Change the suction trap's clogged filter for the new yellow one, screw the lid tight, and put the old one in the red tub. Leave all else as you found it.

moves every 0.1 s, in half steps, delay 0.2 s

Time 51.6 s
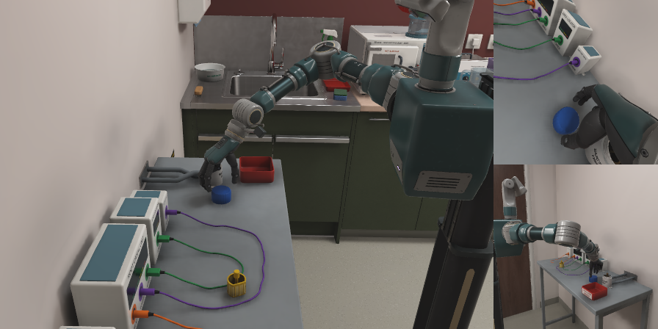C527 R482654528504600491409500458073t515503625i524590625m506590626r490540563l479539557e563577588

R502480498494520498500r500500502
R502484498496514498500r500500502
Rt500501500l500501501
hold
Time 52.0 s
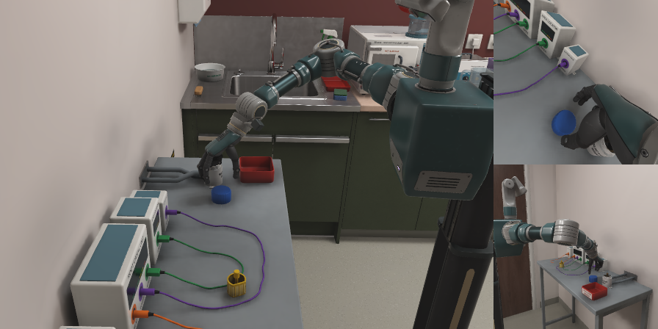C527 R482651528505599487405501470072t515503625i523590625m506590626r490540565l478538559e565576589

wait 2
R502498498
Rt500499500i500501500m500499499
Rt500496500i498505500m499487497
Rt500491500i495510500m498466482
Rt500487499i494511499m499460463
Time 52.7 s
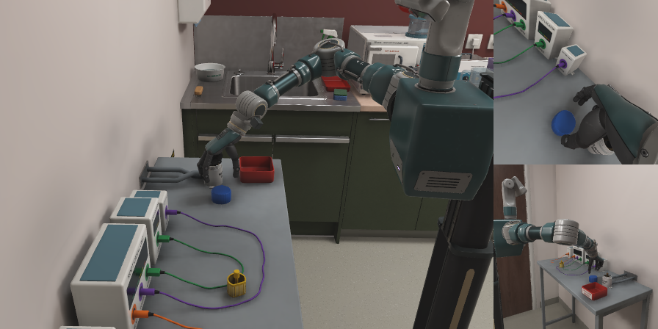C527 R482650528505599487405501470072t515503625i523591626m506589625r490540566l478539559e565576589

Rt500489498i494510498m501470455
hold
hold
Rt500499500m500499496
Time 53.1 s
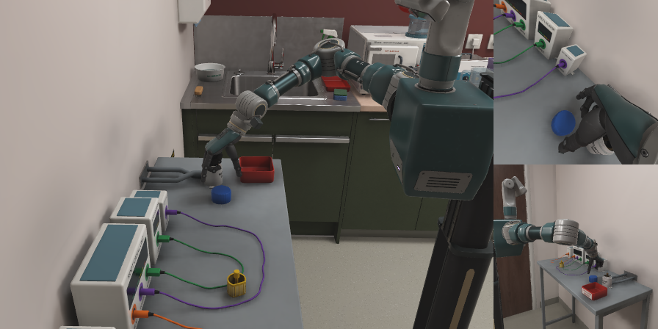C527 R482650528505599487405501470070t515490623i516605624m506545582r490540566l478539559e565576589

hold
Rm500500499
R502498498498504500500t500511502i500495502
R502494502496508500500t500512502i500489502
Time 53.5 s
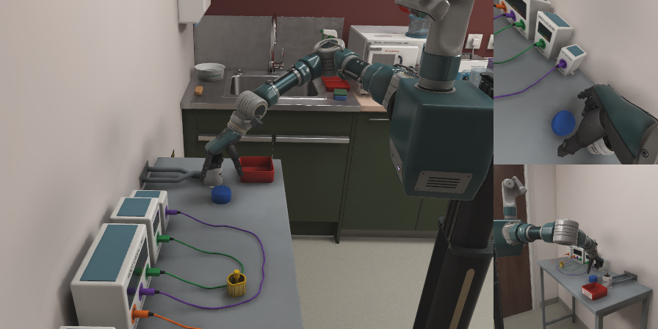C527 R482650528505599487405501470072t515488623i515606624m506543575r490540566l478539559e565576589

R503488510494516500500t500511500i500489501
R505482516490522497500t500510500i500488500
R505478520486528497500t500510500i500489500
R504476524484532499500t500512500i500488500
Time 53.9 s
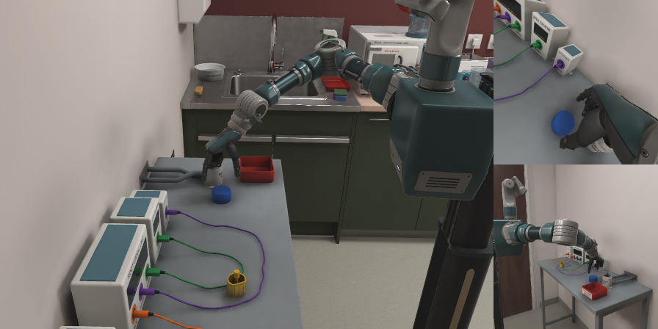C527 R482649529504599483403500477053t515501625i515594626m506544574r490540566l478539559e568576590

R504478526482534499500t500503500i500497500
R506480528482534499500t500511499i500490499m500500498r500500498l501500498
R506482528482534501500t500501500i500497500m501500500r500500501l501500500e537500512
R506482530482534503500t500502500m500500501
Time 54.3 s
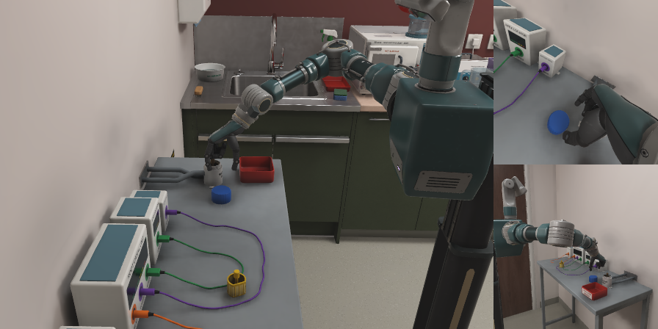C527 R482645534501596471400500499038t515511625i515583625m506544574r490540566l478539559e575577592

R506484530482534505500t500499500m500500501l500500501
R508486533482534505500
R508488533482534505500
R508490533482532507500
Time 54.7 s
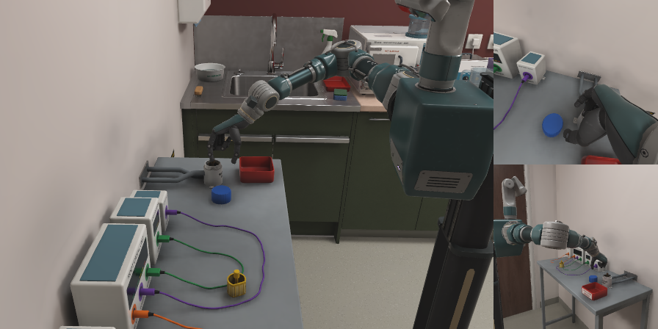C527 R483641540490591460403500523032t515514624i515579625m506544574r490540566l479539559e583578595

R508492535481532509500
R508494537481532509500
R510496537481534511500
R510498537481532513500
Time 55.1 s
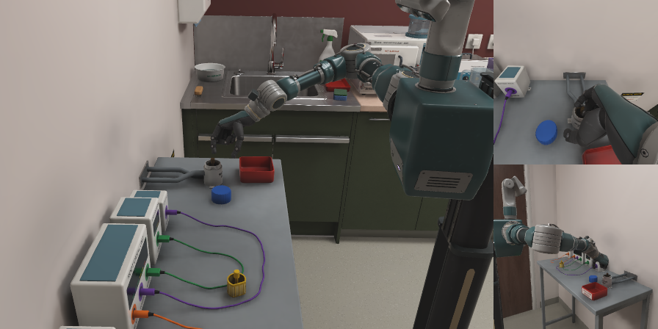C527 R483639548476584452411500545032t515514624i515580625m506544574r490540566l479539559e591581596

R510500539481532513500
R510504539483532513500
R508504535483530515500
R508502531485528515500
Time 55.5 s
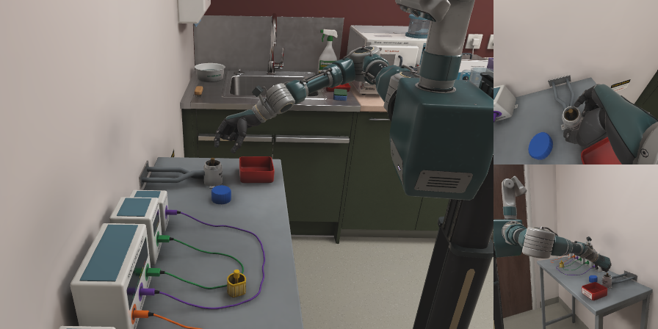C527 R484639556458575449423500564032t515514624i515580625m506544574r490540566l479539559e598583597

R506502526489524513500
R507502520493518510500
R503500510496510506500
hold
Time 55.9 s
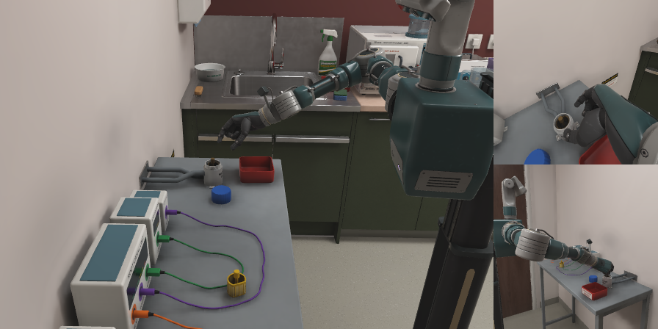C527 R485639562442566452436500577032t515514624i515580625m506544574r490540566l479539559e601584597

hold
hold
R493508492t500506500i500494500
R483516483t500511500i500489500
R472528472t500504500i500496500r500500499
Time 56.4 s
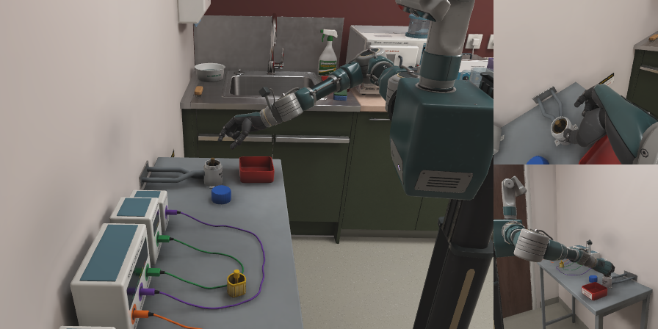C527 R485639563440564453438500579032t515514624i515579625m506544574r490540566l479539559e601584597

R468530470t501512498i501489498m500500498r500500497l500500498
R470528470t500502500i500496500m499500500r499500500l500499500
R477520477500502500500t499503500i499497500m500500501r500500501l500500501e458502495
R483516481t500503499i500496499m500500501r500500501l500500501
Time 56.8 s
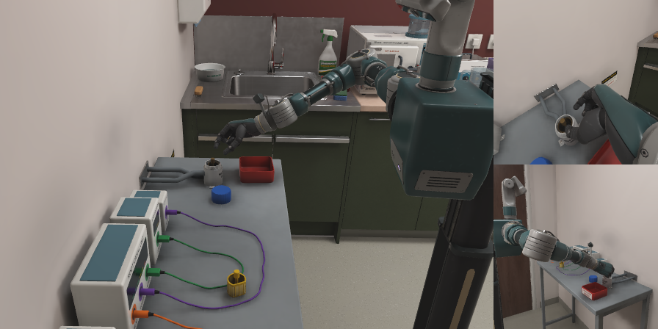C527 R479645559440564453438500579015t516525624i516568625m506544573r490540565l479539558e591586596

R485510485t501514497i502486496m501500497r500500497l500501498
R487512487t500501500i500499500m500501500r499500500l501500500
R489510487t500503500i500497500m500500499r500500499l500500499
Rt499492502i498509502m500500502r500500502l500500501
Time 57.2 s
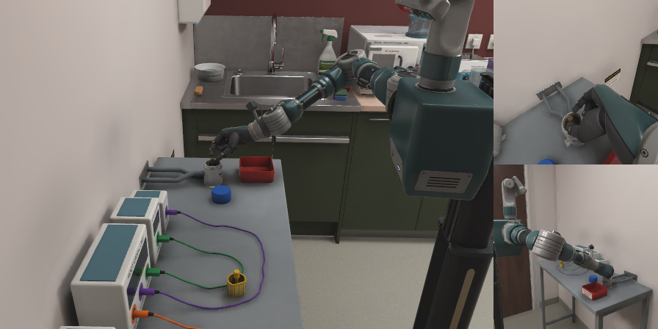C527 R475648555440564453439500579004t516533622i517559623m506544572r490540564l478539558e585586595

Rl500500501
R502498498t500495501
hold
hold
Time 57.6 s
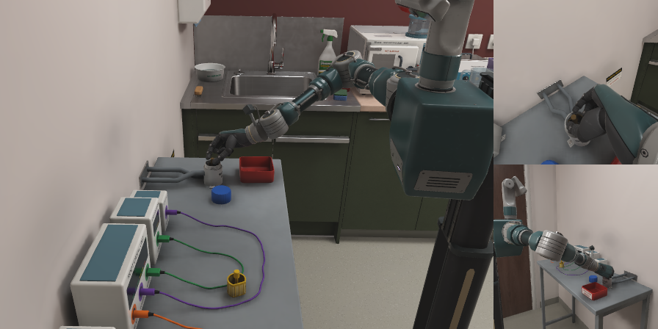C527 R474650554440564453439500579014t515526624i515567625m507544574r490540566l478539559e583586595

R502498498t500506500i500496500
R502498498498500500500
R504498498500500500500i500496500
Rt500504500i500496500
Rt500504500i500496500
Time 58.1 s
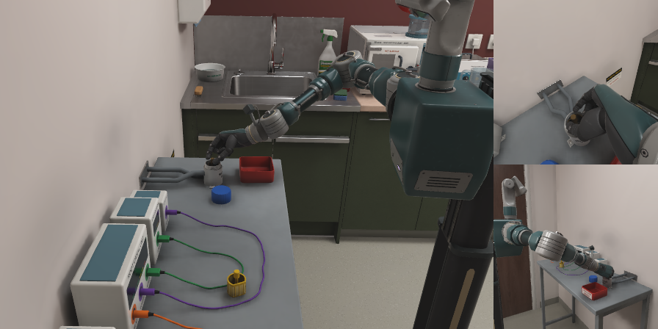C527 R474650554440564453439501579009t515531624i515565625m507544574r490540566l479539560e583586595

Rt500504500i501496500
Rt500499500i501496500
Ri501496500
Ri500496500
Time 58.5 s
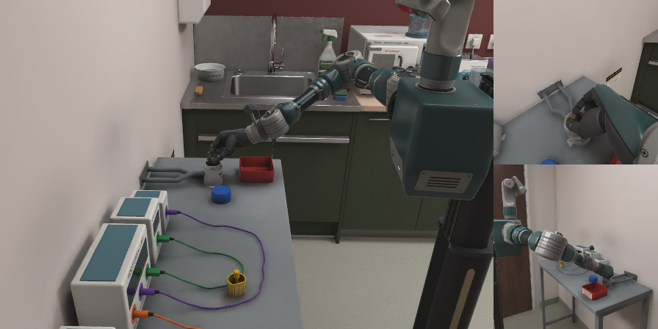C527 R474650554440564453439500579004t515533625i516560625m507544574r490540566l479539560e583586595

Ri500496500
Rt500507498i500495498
Rt502519494i503485493m500500497r500500498l500500498
Rt503529488i505475487r500500497l501500497
Rt503530487i505473486m500500497r500500497
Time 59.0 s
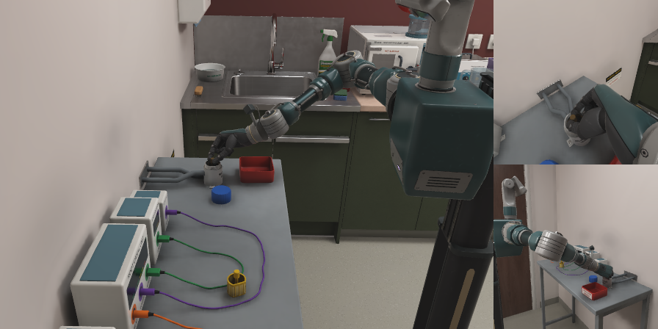C527 R474650554440564453439500579003t515532624i516556625m507544574r490540566l479539560e583587595

Ri505473486m500500497r500500497l501501497
R502496498m500500497r500500497
Rm500500497r500500497l500500498
Rm500500497r500500497l500500498
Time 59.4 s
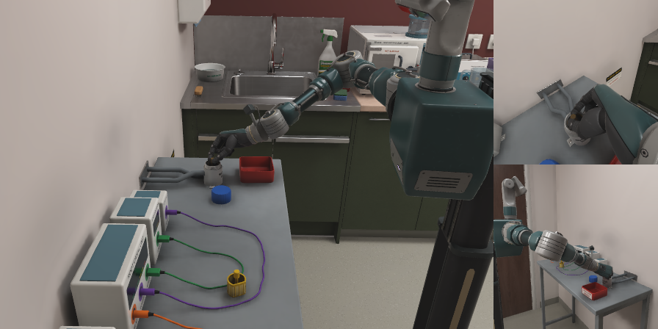C527 R474650554440564453439500579000t515535624i516556625m507544570r490540562l479540556e583587595

hold
Rm500500497r500501497l500501498
hold
R502496500t504529488m500500497l500501498
R500492500
R500486500m500501498r500501499l500501499
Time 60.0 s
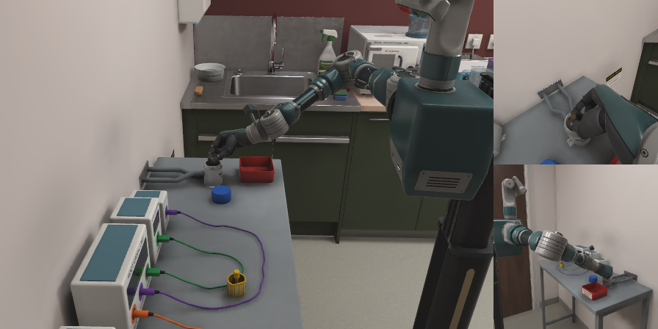C527 R474650554440564453439500579000t515535624i516556625m507544565r490541557l478541552e583586595

R502478498
R502466496
R502454496r499502499
R502448496
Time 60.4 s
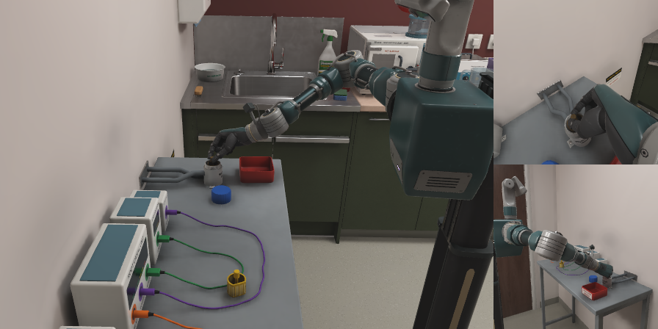C527 R474646554440565453439500579000t515535624i516556625m507545563r490541556l478542551e585586595

R502442498
R508444501
R514450503
R532468508
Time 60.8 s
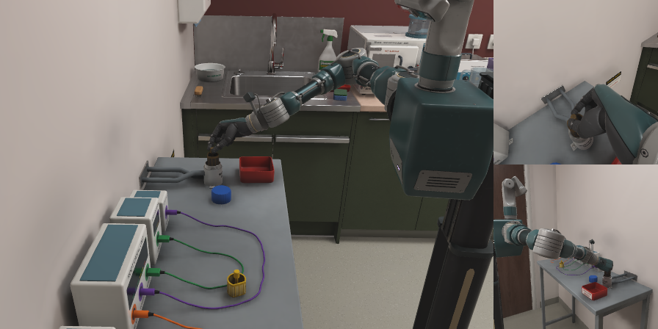C527 R474637554440564453439500579000t514535624i516556625m507545563r490543556l478542551e588583596

R549484513
R575496523t506528487
R594500530
R602508533
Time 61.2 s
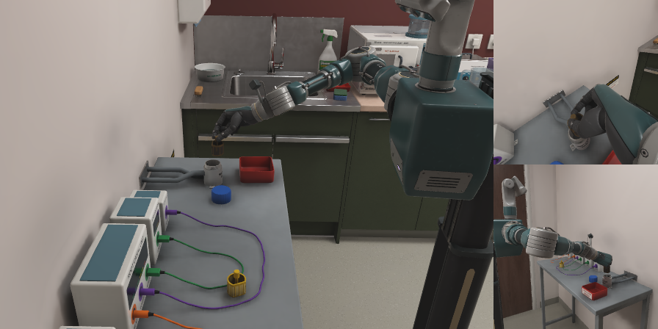C527 R481631557439564453439500579000t514535624i516556625m507545563r490543556l478542551e599583597

R594524528
R573534521500498500500e583506483
R549534513
R528524508
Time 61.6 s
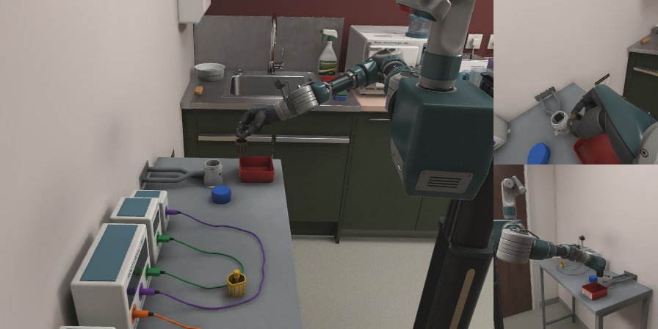C527 R501635564439564453439500579000t516535624i516556625m507545563r490543556l478542551e620583595

hold
hold
R500500498
hold
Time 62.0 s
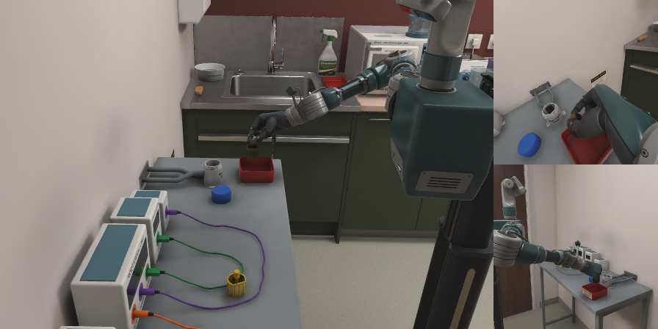C527 R505638565440564453438500579000t516535624i516556625m507545563r490543556l478542551e624584594

hold
Rt503528487
hold
R500500498
hold
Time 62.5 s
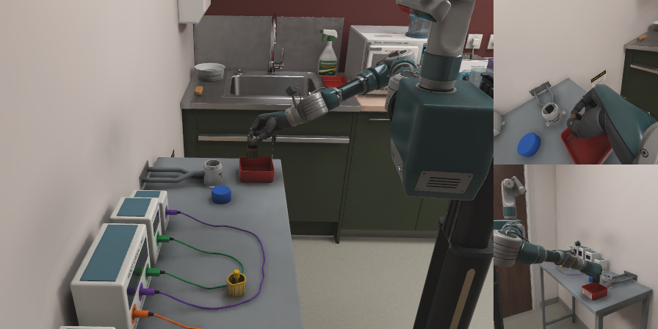C527 R505639565440564453438500579000t516535624i516556625m507545563r490543556l478542551e624584594

hold
hold
R502516496t503523491i504478490
R502534494t502519493i503481492
R503552492t502516494i503484493
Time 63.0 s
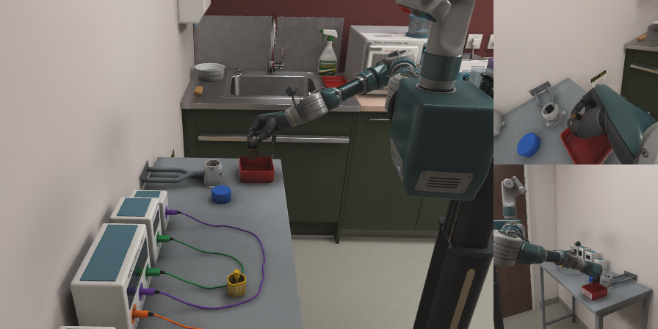C527 R505640565440564453438500579000t516535624i516556625m507545563r490543556l478542551e623584594

R501556492t502514495i503485494
R503550492t501513496i502487495
R502538496t501512496i501488495
R502528496i501489496
